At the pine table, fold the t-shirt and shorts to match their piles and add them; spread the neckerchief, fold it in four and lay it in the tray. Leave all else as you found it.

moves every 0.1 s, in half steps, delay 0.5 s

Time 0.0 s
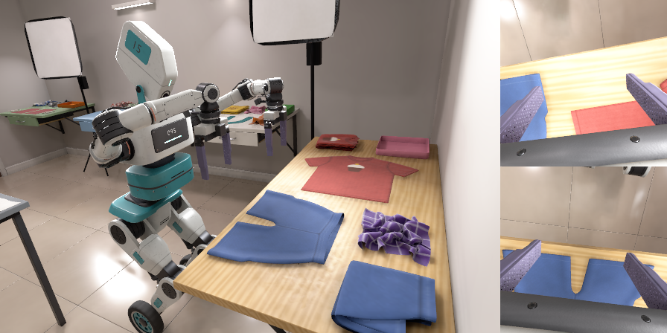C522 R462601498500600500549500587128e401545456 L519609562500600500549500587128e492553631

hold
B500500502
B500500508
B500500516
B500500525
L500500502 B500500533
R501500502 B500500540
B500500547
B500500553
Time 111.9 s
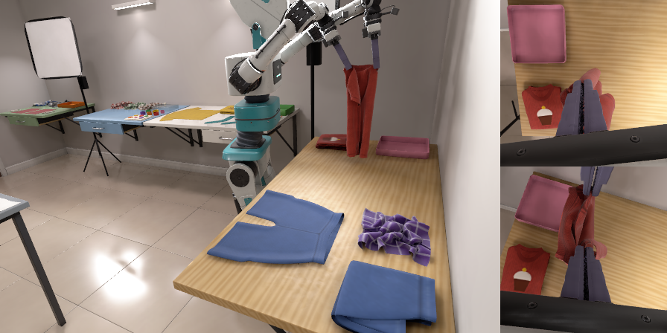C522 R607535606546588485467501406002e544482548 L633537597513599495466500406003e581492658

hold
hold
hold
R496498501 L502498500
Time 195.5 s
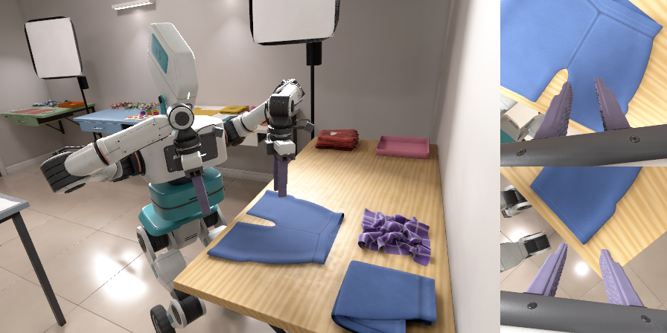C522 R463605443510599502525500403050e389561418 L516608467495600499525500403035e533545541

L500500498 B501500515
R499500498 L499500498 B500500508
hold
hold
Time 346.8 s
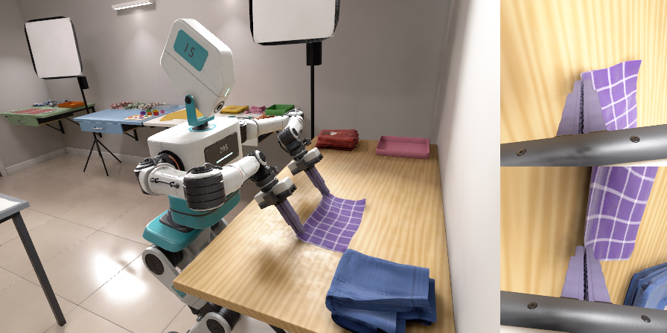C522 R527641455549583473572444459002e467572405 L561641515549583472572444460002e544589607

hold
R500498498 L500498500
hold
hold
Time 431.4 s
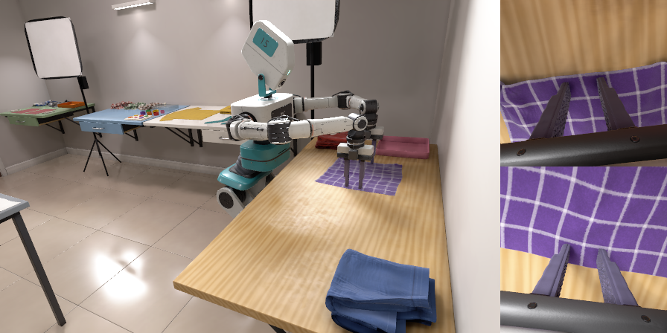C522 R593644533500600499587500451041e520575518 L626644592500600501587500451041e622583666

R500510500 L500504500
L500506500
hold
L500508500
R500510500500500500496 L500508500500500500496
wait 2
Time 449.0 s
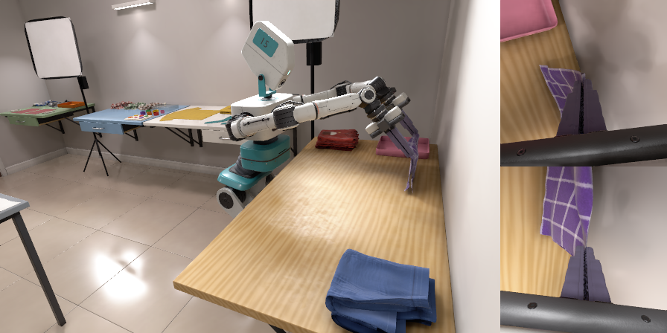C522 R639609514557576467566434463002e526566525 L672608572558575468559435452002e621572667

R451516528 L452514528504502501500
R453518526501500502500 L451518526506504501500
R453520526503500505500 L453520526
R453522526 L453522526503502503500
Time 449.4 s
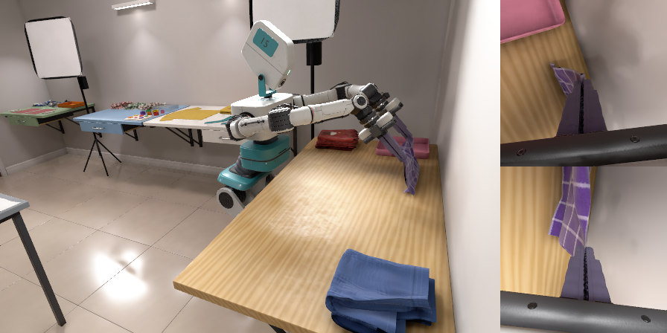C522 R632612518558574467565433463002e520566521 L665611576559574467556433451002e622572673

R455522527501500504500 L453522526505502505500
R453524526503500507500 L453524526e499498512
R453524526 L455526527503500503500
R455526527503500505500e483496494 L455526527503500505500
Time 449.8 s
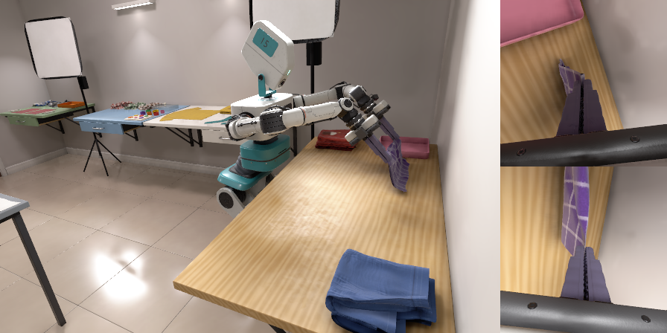C522 R621615524558575467565433463002e513566516 L654614582558575468554435447002e622572679

R455528525503500505500 L455528525503500507500
R457528525503500505500 L455528525503500505500
R455530525503500507500 L455530525505500505500
R455530525503500507500 L457530525504500507500
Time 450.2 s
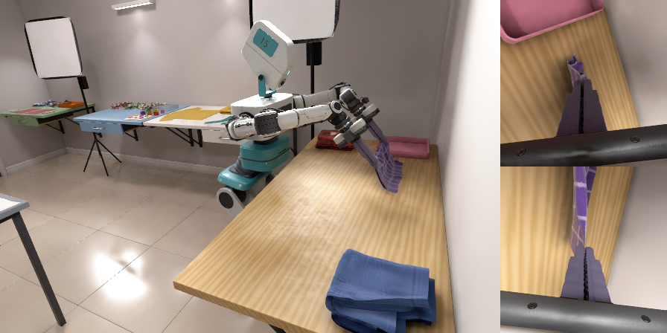C522 R609620531555577469567436462002e507566513 L642620589556577469555437445002e622573683

R455530525503500505500 L457530525
R457532525505500505500 L456532523503500505500
R458534523504500507500 L458534523505500505500e502508500
R460534524503500507500 L460534524504500507500
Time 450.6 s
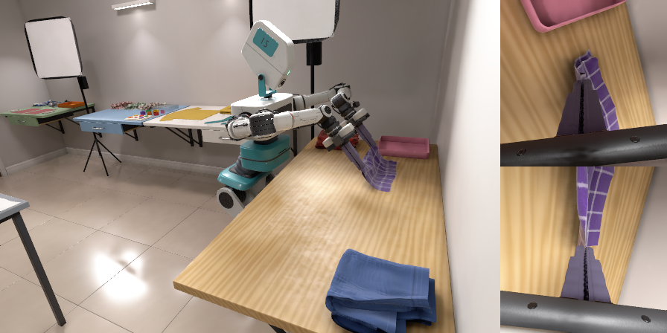C522 R599626536553579470569439461002e503567512 L632626595553579470557440444002e623575685

R464530522503500505500 L464530521e502530499
R469526518503500505500 L469528518503500505500e503554495
R476522513 L476522513e505548497
R484514509501500504500 L484514509501500502500e500534498
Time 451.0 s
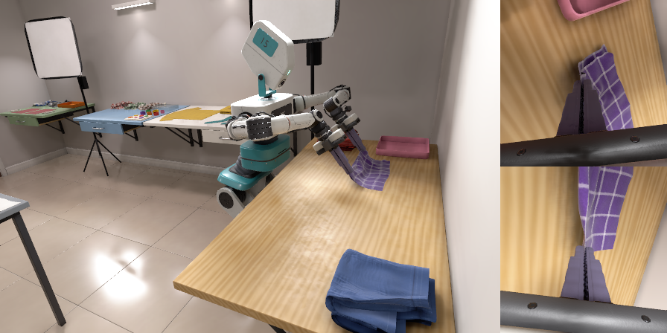C522 R590633542550582472572443459002e501569510 L623633600550582472559444442002e623578686

R491506504 L493506504
L498502501
hold
hold
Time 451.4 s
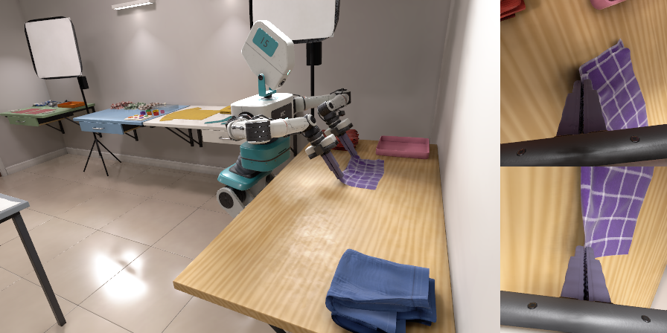C522 R582640546547584474573446458002e500571510 L615640605547585474562448441002e623586686

R502498500500500498518 L500498500500500500518
R500496500 L500496500
R500496500500500500500
hold
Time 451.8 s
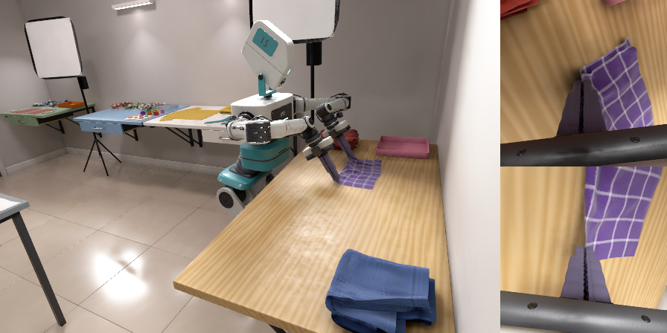C522 R580641547545585474574448458002e500571510 L613641605546585475562448441002e623589685

hold
hold
hold
hold
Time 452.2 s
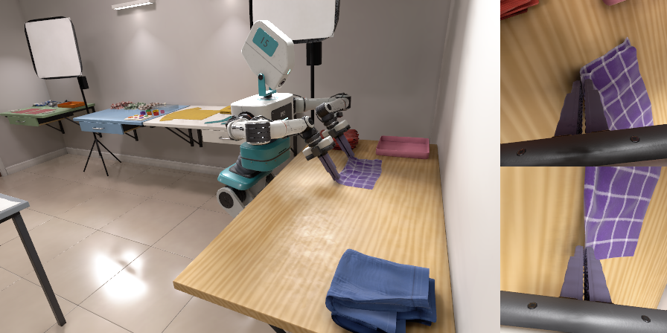C522 R580640547546585474574447458020e500571509 L613640605546585475562448441020e623588685

R487494505 L488492506e500516498
R475484513501500502503 L475484513500500502503e498530491
R472466516503500505500 L470470514503500507500e500512490
R477454511504500511506 L475456513506500512507e502490490
R491446502508500518500 L491446504509500516500e502466490
R507446496513500524505e506470512 L507446497512500521512e501444496
R514452493515502522500 L516448491515502524500e498436500
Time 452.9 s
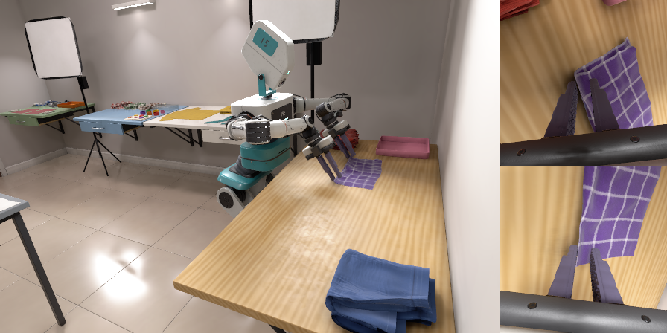C522 R579639548546585474574448458020e499570509 L612639606546585474562449441020e623592685

R513460495514506518504 L522456487516504526503e497440497
R513476499513514507500 L527472480515512524500e494450490
R512488503511522498503 L533482473514520520503e495466485
R511494507509528496500 L535486473511526515500e496482472
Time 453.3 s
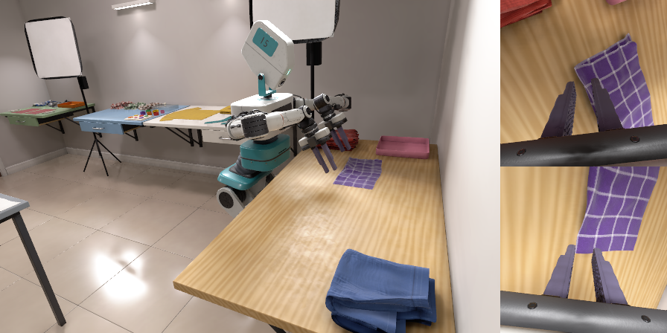C522 R575629550537591479579458456031e498564511 L608629608537590479567458439032e623585683

R510496509509532496503 L533490473510528510503
R510498510508532494500 L531494472508528508500
R510498510508532494500 L527496473508526508500e495490468
R509498512508532494500 L524496475507526506500e494486466
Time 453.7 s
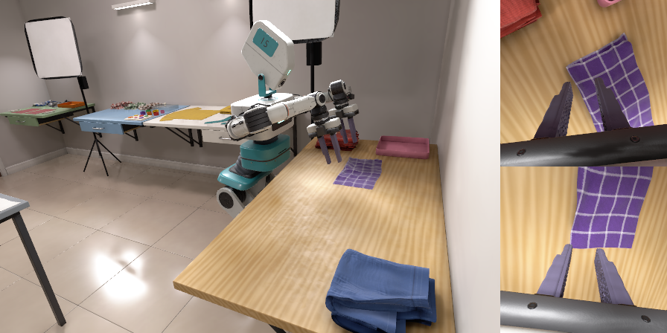C522 R578622549526596487579471446038e501561513 L613621605518598489568479430038e622574681

R509498512506532493505 L525496473505528505505e493486470
R509498512506532493500 L522496474505528505500e492488465
R509498512508532492500 L520496474503528503500
R511498513508532492500 L517498473504528501500
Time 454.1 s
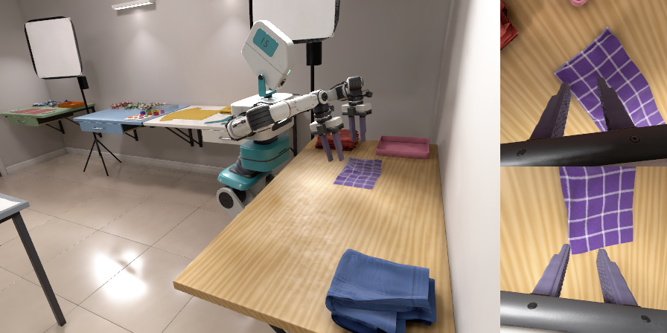C522 R580621551527595487562472427041e504560514 L620619598507600494553491416041e622572673

R513500515506532491504 L514500475502528500504
R515500516508532492500 L510500476502530500500
R514502518508530492500 L506502473500530500500
R516506520508530492500 L503506470500528500500
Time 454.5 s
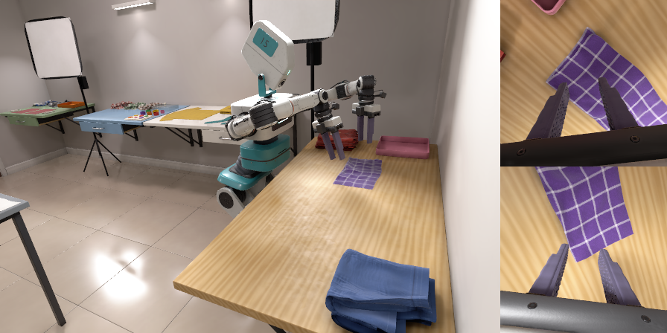C522 R582620554528595485540474412046e506559516 L625618593501600498535498406046e620570665

R519508523509530490500e521492515 L499510469500528500500
R521510523509530490500 L496516464499530498500
R520514527510530490500 L494518462499530498500
R522518530510530490500 L493522459500530500500
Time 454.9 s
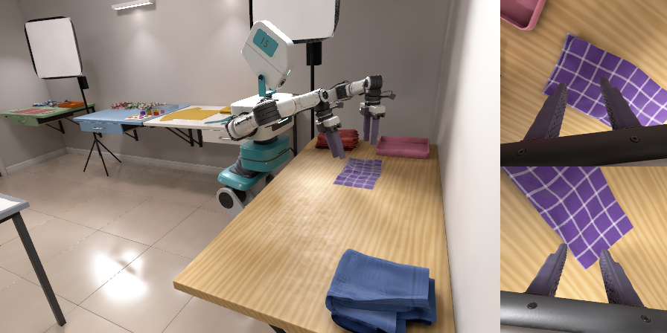C522 R586620557530594483516478404050e510558518 L628618587500600500513500401050e618570658

R524518528509530490500 L489526458500530500500
R524520530509530490500 L485528458498530500500
R523520532509530488500 L483528457498530500500
R522520530509528490500 L485526460498526500500
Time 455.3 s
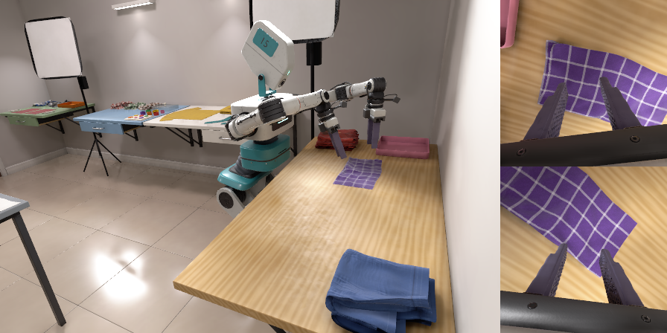C522 R590622562533593482491484402050e516557521 L628620579500600500490500401050e615571650

R519518525508524492500 L485524466500522500500
R516512518506518493500 L487520475500518500500
R511508513503512495500 L490514483499512498500
R504506507 L496506493
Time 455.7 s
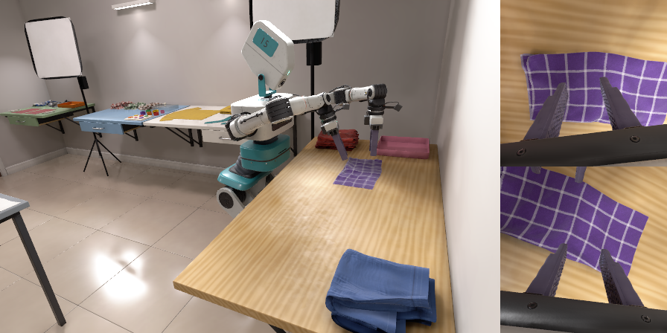C522 R595626569535591480467492406050e523558526 L625626570500600500467500406050e611573641

L500500498500502500500
R500500500
hold
R500500500 L500500500
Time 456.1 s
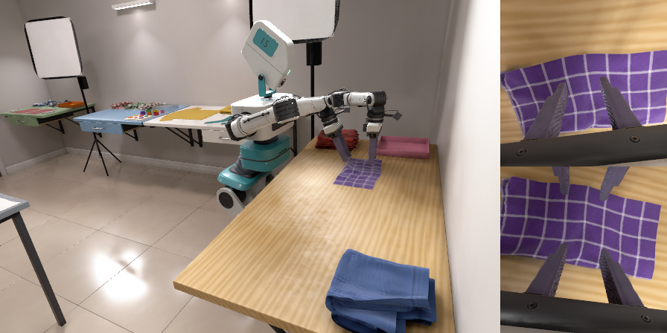C522 R599630574537590479453499412050e528559529 L622631564499600500453500412050e607575636

R500508500 L500506500
R500516500 L502514500
R500522500 L504522501500498500500
R500526500 L502526500
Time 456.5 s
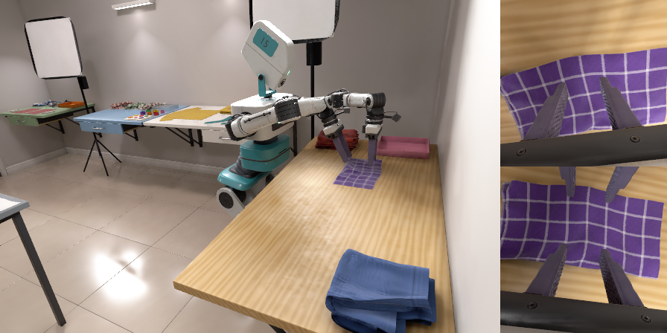C522 R599630574538590478451500413050e529559530 L621631563500600500451500413050e607575635

R500528500500498500500 L501528502
R500528500 L501528502500498500500
R500524498e502508499 L502526500
R500522500500498500500e502504500 L500524500
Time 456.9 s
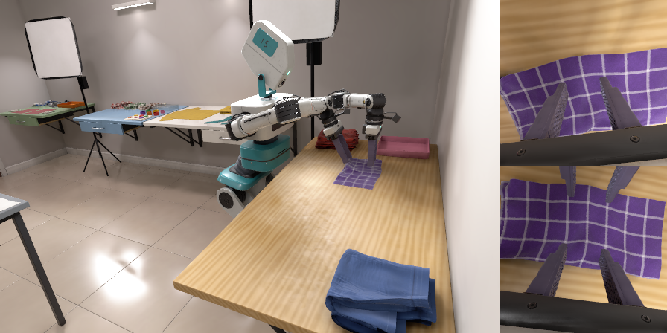C522 R599633575538590478451500413050e529561530 L622633563500600500451500413050e607577636

R502516500 L502518500
R500512500 L502512500
hold
hold
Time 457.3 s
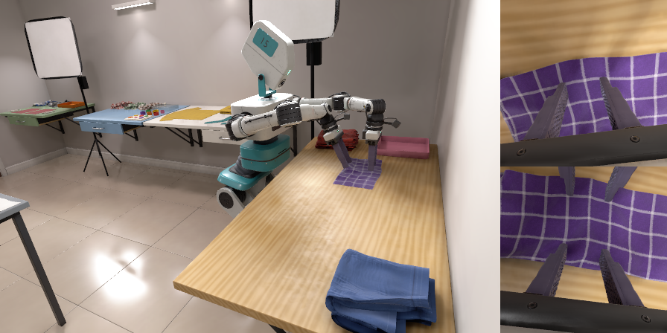C522 R599639574538590479452500413050e530564530 L622640563500600500452500412050e608580637

hold
hold
R502500500 L500500500
R502502500 L500504500
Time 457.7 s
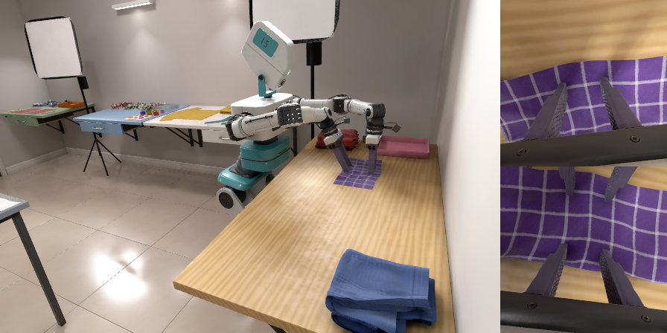C522 R600642574538590479452500412050e530564530 L622643563500600500452500412050e609581637

R502504500
R500504498 L500504500
R500504498 L500504500
L500504500
R502504500 L500504500
hold
R500504498500500500496 L500504500500500500496
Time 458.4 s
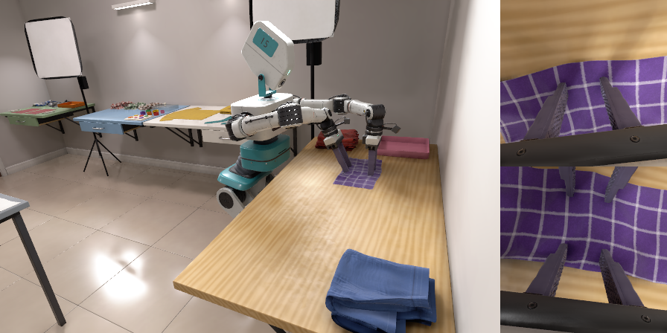C522 R600642574538590479452500412050e531565530 L622644563500600500452500412050e609582637

L500506500
R500506500
hold
R500506498500500500497 L500508502500498502497
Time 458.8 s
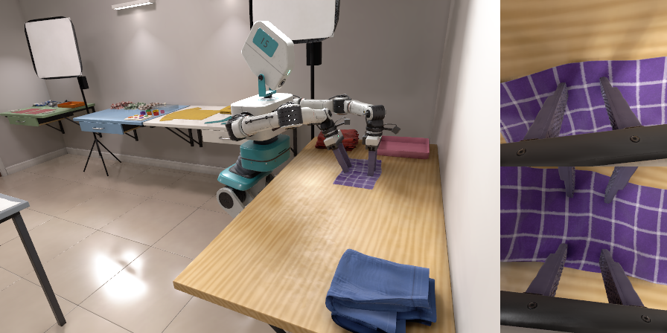C522 R600643574538590479452500412050e531565530 L622644563500600500452500412050e609582637

R500508498
R500508498500500502497 L498506500500500500497
L498508500
R498508500
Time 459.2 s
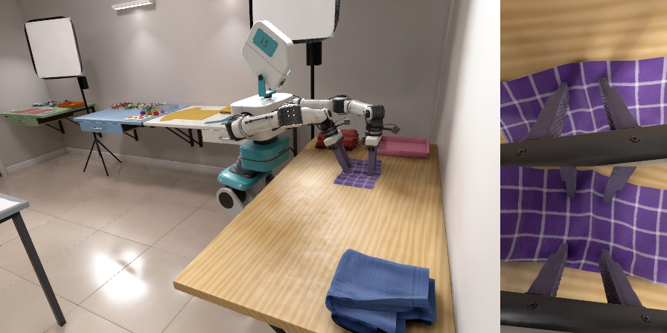C522 R600643574539590479452500412046e531565530 L622644563500600500452500412046e609582637

hold
R498508500500500500496 L498508500501500502497
L498508501501500502497
L498506501500500502497
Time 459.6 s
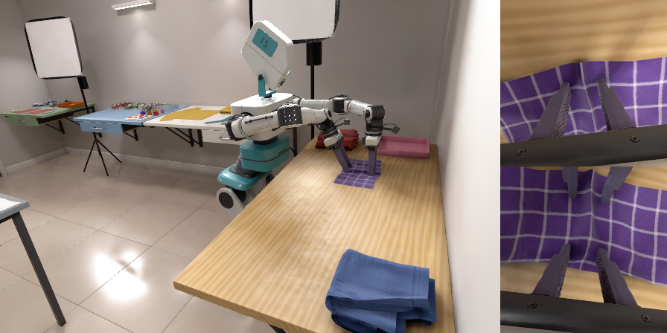C522 R600643574539590479453500412041e531565530 L622644563501600499453500412040e609582637

R498510500
R498510500501500502496 L498508500500500502497
hold
R496508499500500502497
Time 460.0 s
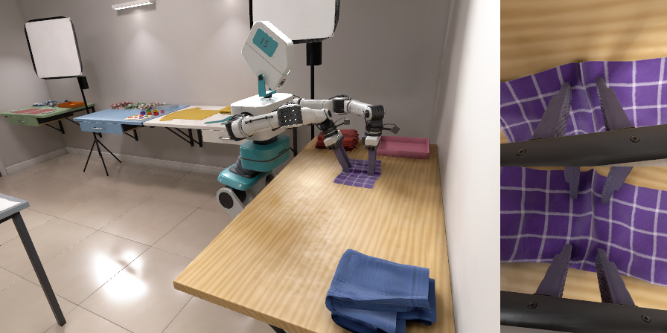C522 R600643574539589479453500412037e531565529 L622644563501600500453500412038e609582637

R498510500
R498510501501502502497 L498508501502500500496
hold
L498508500500500502497
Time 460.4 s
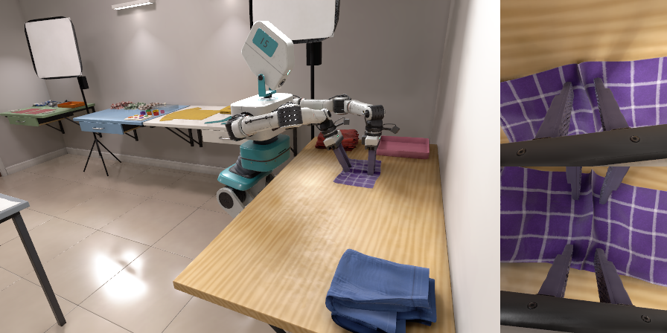C522 R600643574539590479453500412033e530565529 L622644563500600499453500412033e609582638

hold
R496510501500500502496 L498506501500500502497
hold
hold
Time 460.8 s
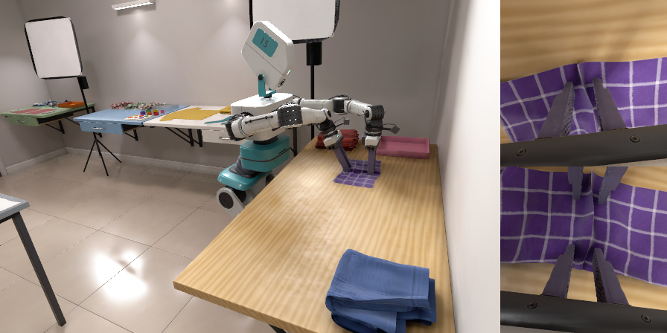C522 R600643574539590479452500412028e531565530 L622644563501600500453500412029e609582637

L498508500
R496510501501498502496 L498508501502500500496
hold
R496512499501500502497
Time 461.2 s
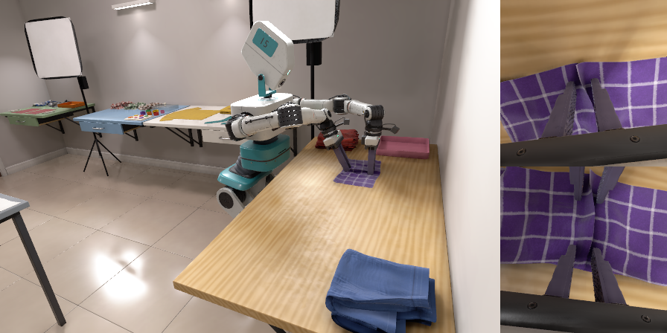C522 R600643575539589478452500412024e531565530 L622644563500600499453499412024e610582638

hold
R496512501500500502497 L498508501500502502495
hold
R496512501
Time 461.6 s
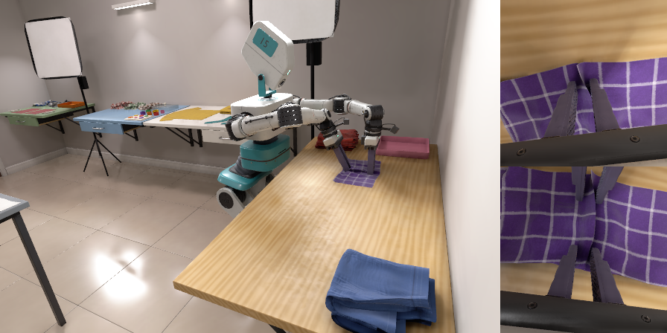C522 R600643575540589479453500412020e531565529 L621644563501600500453500412020e609582638

hold
R496512501501500504495 L498510500501500502496
hold
R496512501
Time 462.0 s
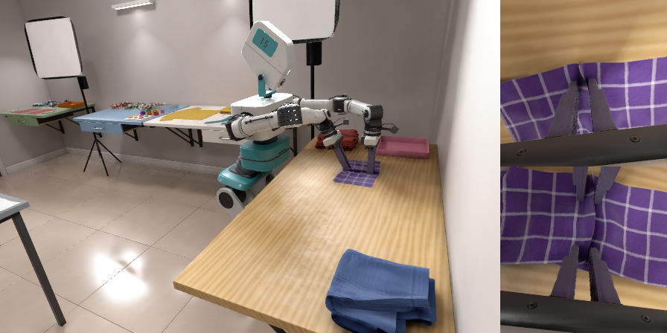C522 R600643575540589479452500412016e531565529 L621644564501600499452500412016e610582638

L498510500500500500500
R494512501501500502497 L498510500500500500496
R494512501501500502497 L496510501500500502504
hold
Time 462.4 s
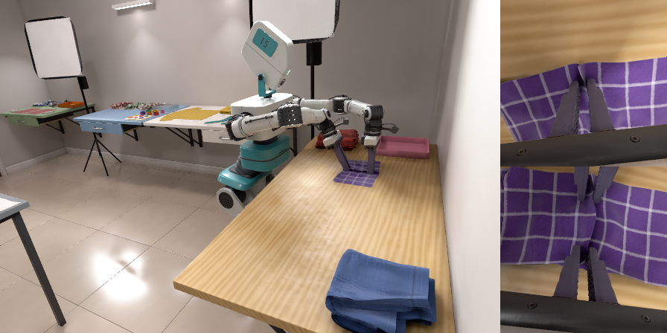C522 R600643575539589479452500412012e531565530 L621644564500600500452500412013e610582638

hold
R496512499499500504495 L498510500501500502490
R496512499499500504495
R494512499
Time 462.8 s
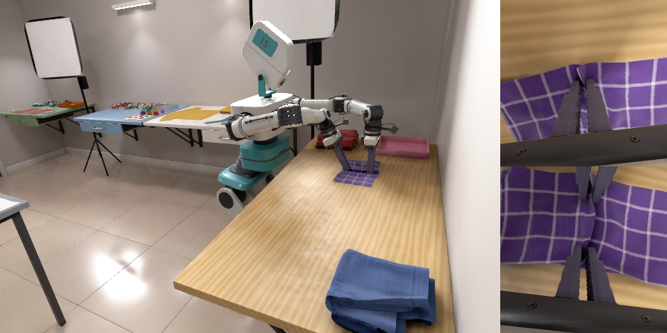C522 R599643575540589479452501412009e531565529 L621644564501600499452500412008e610582638

R494512499501500502500 L498510500
hold
R496512499 L498508500
hold
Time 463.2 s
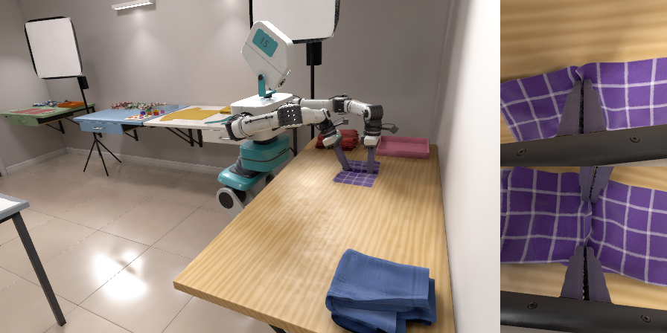C522 R599643575539589478452500412003e531565530 L621644564500600499453500412002e610582638

hold
hold
hold
hold
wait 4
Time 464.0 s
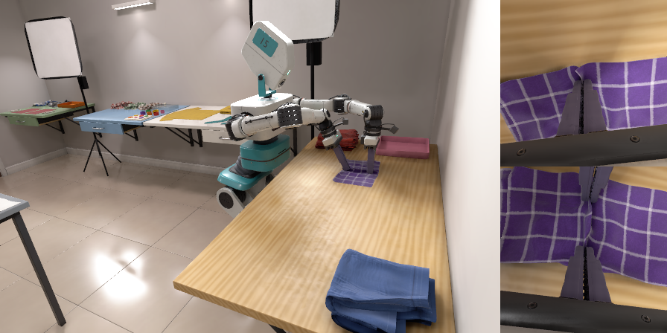C522 R599643575540589479452500412003e530565529 L621644564500600499453500412002e610582638

hold
L498510500
hold
L498508500
hold
hold
hold
hold
hold
hold
hold
hold
hold
L498510500
hold
L498508500
hold
hold
hold
hold
hold
hold
hold
hold
hold
hold
L498510500
hold
L498508500
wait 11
L498510500
hold
hold
hold
hold
L498508500
R496504499 L498500500
R496494499 L498488500
R498478500 L500472500
R500462500500498502500 L500460500500498498500
R500460500 L500458500
R500462500 L500458500
R500466500 L500462500
R500470500500498502500 L500468500
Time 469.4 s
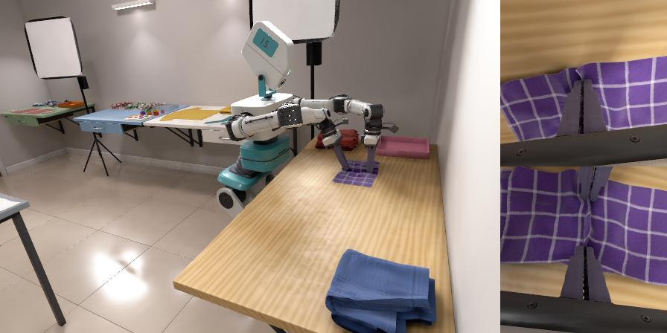C522 R599641575539590479452500412002e530564529 L621641564500600500452499412002e610581638

R500478500 L500476500502498500500
R500486500 L500484500
R500494500 L500492498
R500498500
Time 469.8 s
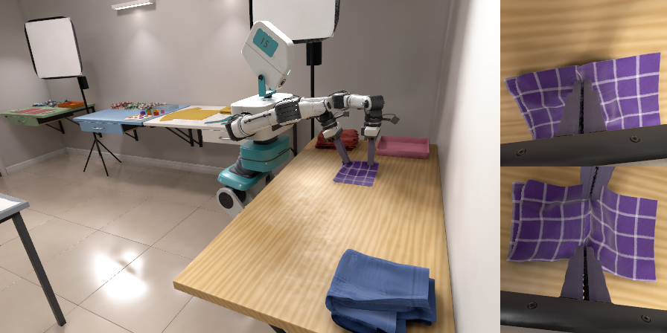C522 R599632575538590479453500412002e528560530 L621632564500600500453500412002e608576637

hold
hold
hold
hold
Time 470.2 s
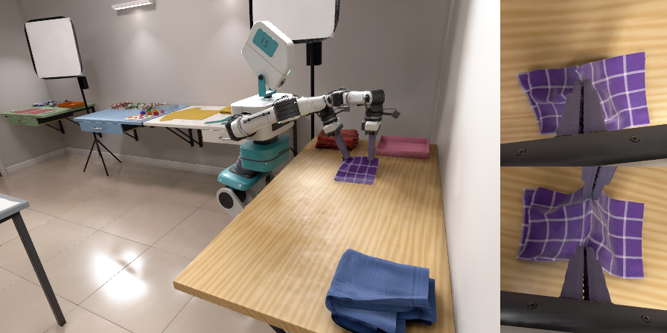C522 R599629575538590479454499411002e528559530 L621628564500600501454501411002e607574636

R500502500
L500502502
R500502500
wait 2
R500490500 L502490499
R500480500502500499500 L502480499
R500468500 L500468500498500500500
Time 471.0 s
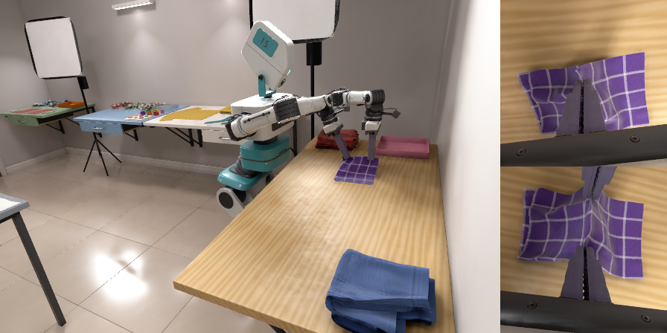C522 R599629575537590479454499411002e528559530 L621628564500600501454501411002e607574636

R500462502 L500462500
R501462502 L502464500
R500468500500500498500 L500470500
R500474500 L500476498
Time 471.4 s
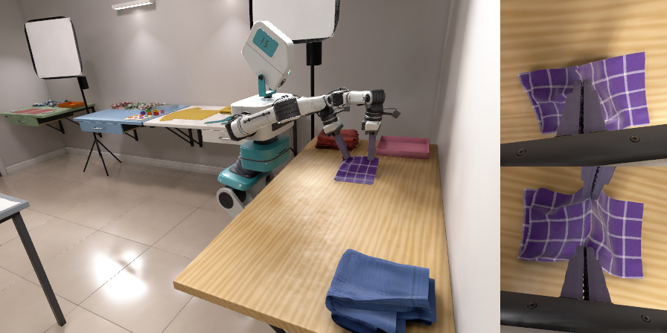C522 R599627575538590480454499411002e527558530 L621627564500600501454501411002e607573636

R500482500 L500484498
L500492500
hold
hold
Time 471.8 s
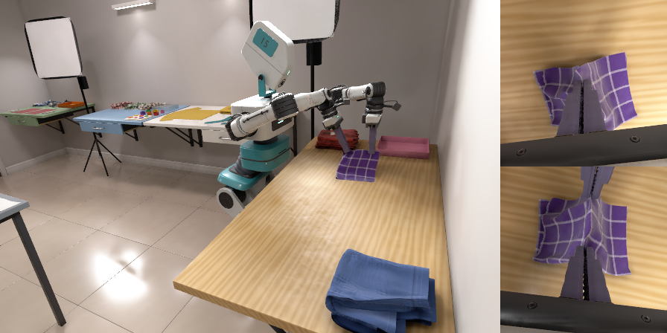C522 R599620575538590480454500411002e526555530 L621619564500600500454500411002e605569635

hold
hold
R500486498498494501500 L504486501498494501500
R501468494496488501500e488482499 L508468502495488503500
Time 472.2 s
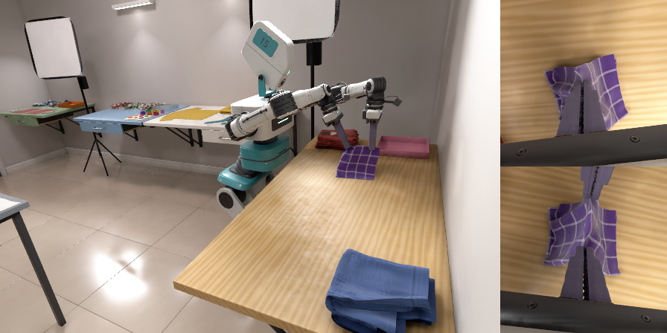C522 R599616575539590480454501411002e525554530 L621616564500600500454500411002e604568635

R503450488493482503500 L509452504491482504500
R503444486489478504500 L513444507489478504500
R507448487487476505500 L517448508488476506500
R513458489485474505500 L519458506487476505500
R517470488485474505500 L519470506485476505500
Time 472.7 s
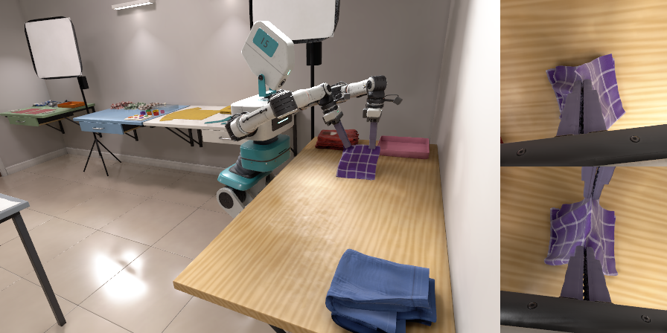C522 R599613575539590481458499409002e524552530 L622613564499600498458498409002e604566635

R519476488483476502500 L521476507483474502500
R519480488481476502500 L523480505483474502500
R522482487481476502500 L523482505481476502500
R524484485482478500500 L525486506481478502500
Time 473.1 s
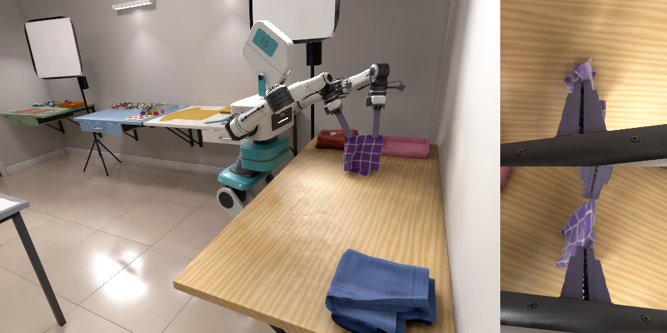C522 R601602572540589479475489404002e522548531 L625602565497599488475488404002e606562640

R526488485480478499500 L525488506482478500500
R526488485480476499500 L525488506480476499500
R526488485480476497500 L527490506480476499500
R528490484481478495500 L527492506480478499500
